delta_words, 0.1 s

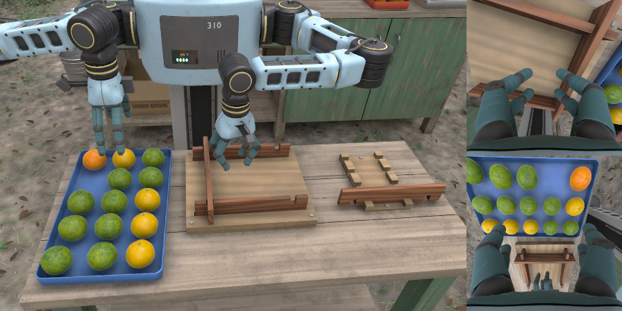R -238 489 653, 0 100 0, -10 0 100, 112, tips 19 -66 131, 19 66 131, -19 66 131, -19 -66 131. L 20 584 677, 1 100 0, -94 1 -34, 34, tips 19 25 131, 19 -25 131, -19 -25 131, -19 25 131. Base. Camera 692, 2 65 76, 100 -3 0

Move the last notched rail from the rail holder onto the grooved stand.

R right 0 tipaway 0 L right 61 down 4 near 5 ccw 12 close 1t500501500i500500500m500500500r500501500 B500500500
